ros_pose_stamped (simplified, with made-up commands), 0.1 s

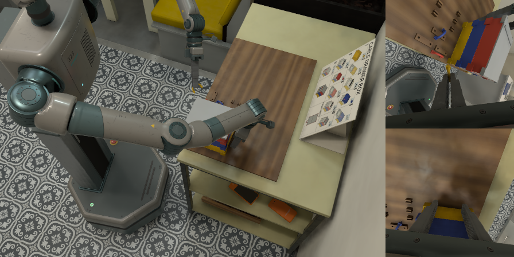R 658 39 55, -20 4 -98, -20 -98 0, 60. L 444 233 129, 11 -64 -76, 39 -67 63, 6. Base. Camera 684 -700 1439, -14 47 -87, 98 20 -4
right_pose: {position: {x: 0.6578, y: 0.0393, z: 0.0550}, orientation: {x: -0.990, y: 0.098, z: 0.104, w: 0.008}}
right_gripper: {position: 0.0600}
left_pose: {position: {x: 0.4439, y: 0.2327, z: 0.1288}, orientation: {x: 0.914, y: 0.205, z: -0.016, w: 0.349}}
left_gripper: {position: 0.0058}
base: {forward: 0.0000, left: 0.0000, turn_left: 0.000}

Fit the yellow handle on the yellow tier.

right_pose: {position: {x: 0.6578, y: 0.0382, z: 0.0506}, orientation: {x: -0.990, y: 0.098, z: 0.099, w: 0.009}}
left_pose: {position: {x: 0.4298, y: 0.2149, z: 0.1266}, orientation: {x: 0.878, y: 0.227, z: 0.046, w: 0.420}}
left_gripper: {position: 0.0000}
